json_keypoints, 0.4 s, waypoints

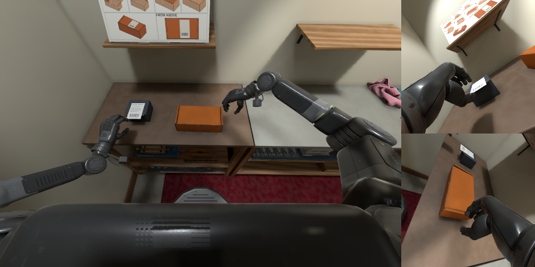R 517 -155 888, 0 0 -100, 38 92 -1, 30, tips 16 24 125, 21 69 125, 4 69 126, -13 70 122, -28 72 110. L 434 361 878, 76 -9 -64, -64 7 -77, 30, tips 15 -24 124, 21 -69 126, 4 -69 126, -12 -70 122, -28 -72 109. Base. Head 0 58. Camera 67 1 1410, 52 0 -86, 0 -100 0
{"right": {"points": [517.8, -154.6, 1007.8, 508.0, -178.2, 887.9, 527.0, -132.0, 887.6], "thumb": [15.5, 24.3, 124.7], "index": [20.8, 69.4, 125.2], "middle": [4.4, 69.1, 125.6], "ring": [-12.5, 69.7, 121.6], "little": [-27.8, 72.1, 109.6]}, "left": {"points": [342.7, 371.1, 954.7, 418.2, 362.4, 858.6, 450.1, 359.0, 896.8], "thumb": [15.2, -24.2, 124.3], "index": [20.8, -68.9, 125.9], "middle": [4.0, -69.4, 125.6], "ring": [-12.3, -69.7, 121.7], "little": [-27.8, -71.7, 109.3]}, "base": [0.0, 0.0, 0.000], "head": [0.000, 1.013]}

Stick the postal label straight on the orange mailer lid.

{"right": {"points": [518.4, -154.3, 1007.5, 508.5, -177.9, 887.6, 527.5, -131.9, 887.3], "thumb": [15.4, 25.0, 124.7], "index": [20.7, 69.3, 125.2], "middle": [4.4, 69.9, 125.6], "ring": [-12.6, 70.5, 121.7], "little": [-27.8, 71.9, 109.6]}, "left": {"points": [356.6, 361.7, 911.3, 445.1, 361.4, 826.5, 471.5, 361.6, 868.7], "thumb": [15.5, -24.4, 124.3], "little": [-27.8, -71.9, 109.3]}}
